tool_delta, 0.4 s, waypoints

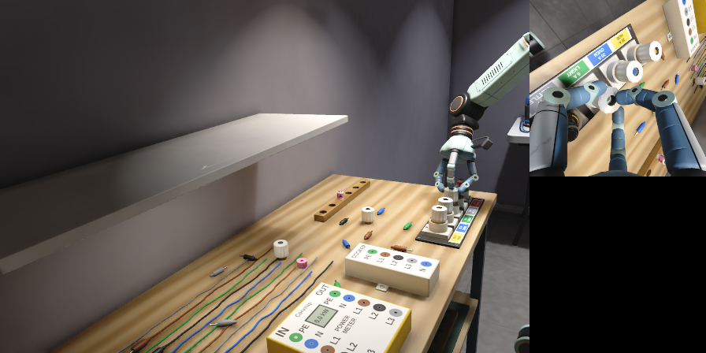R 489 414 1067, -37 76 -53, -93 -31 20, 22, tips 0 -25 146, 5 3 138, -23 14 146. Base. Camera 514, -3 30 95, 100 9 0

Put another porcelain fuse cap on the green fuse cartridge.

R500499499501498499504t500497500i503501500m498502500 B500500500
